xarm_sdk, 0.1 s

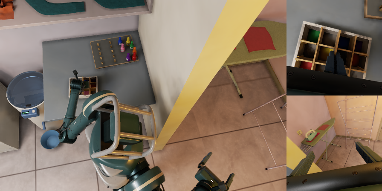R 353 -316 485, 91 24 -33, 24 -97 -5, 110. L 41 552 50, 19 40 -90, 90 -43 0, 3. Base. Camera -42 -220 1433, 27 33 -91, 85 -52 6
right.set_servo_cartesian([352.8, -315.6, 484.7, -171.3, -70.3, 5.6])
right.set_gripper_position(850)
left.set_servo_cartesian([40.6, 551.6, 50.2, 179.8, -26.2, 64.8])
left.set_gripper_position(25)
base.move(0.0, 0.0, 0.0)

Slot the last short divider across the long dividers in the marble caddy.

right.set_servo_cartesian([353.0, -315.4, 484.8, -171.4, -70.3, 5.7])
left.set_servo_cartesian([40.5, 551.6, 38.2, 179.8, -26.2, 64.3])
left.set_gripper_position(0)
base.move(-0.2, 0.3, 0.0)
